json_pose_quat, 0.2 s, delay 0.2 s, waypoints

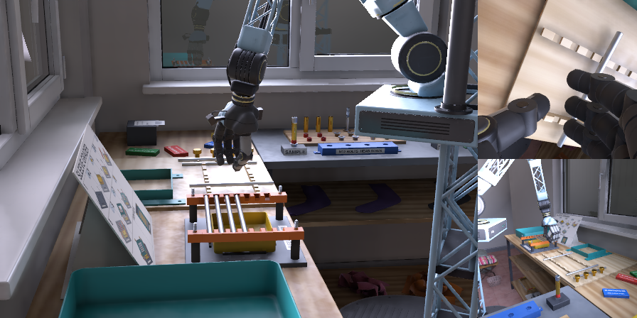R 499 257 131, 20 -16 -97, 76 -59 26, 15, tips 0 -20 176, 30 18 178, 0 18 178, -30 19 178. Base. Camera -197 1828 627, 38 -88 -28, -92 -40 0
{"arm": {"position": [0.499, 0.257, 0.131], "rotation": [0.116, 0.890, 0.437, 0.058], "gripper": 0.015, "thumb": [0.000, -0.020, 0.176], "index": [0.030, 0.018, 0.178], "middle": [0.000, 0.018, 0.178], "ring": [-0.030, 0.019, 0.178]}, "base": [0.000, 0.000, 0.000]}

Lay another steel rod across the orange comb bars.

{"arm": {"position": [0.527, 0.211, 0.117], "rotation": [0.070, 0.939, 0.336, 0.025], "gripper": 0.014, "thumb": [0.000, -0.020, 0.175], "ring": [-0.030, 0.018, 0.178]}, "base": [0.000, 0.000, 0.001]}
